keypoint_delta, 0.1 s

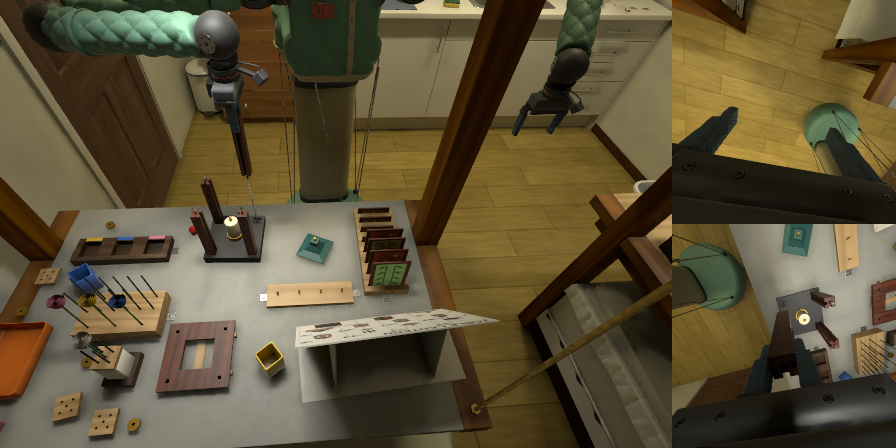R -230 525 740, 0 100 0, 0 0 -100, 26. L 648 653 928, 0 100 0, -99 0 -13, 110. Base. Camera 937, 3 78 63, 100 -3 0

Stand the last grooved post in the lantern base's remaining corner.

R500505502498500485500500517 L501500498500500501500500501 B500500500
